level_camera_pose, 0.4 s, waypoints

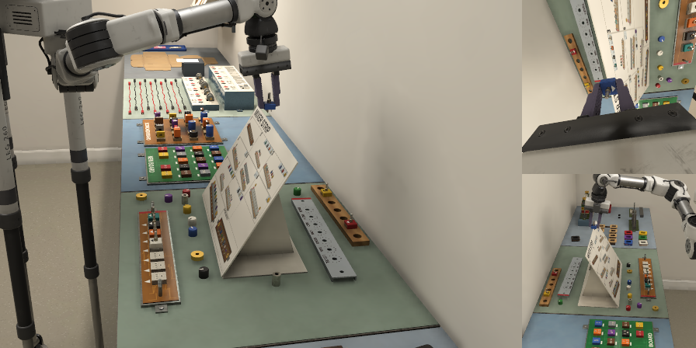R 33 339 1250, 15 99 2, -97 15 -21, 27. Base. Camera 670, 2 39 92, 100 -4 0
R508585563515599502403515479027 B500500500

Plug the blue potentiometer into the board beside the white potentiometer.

R479585539514599503403514479000
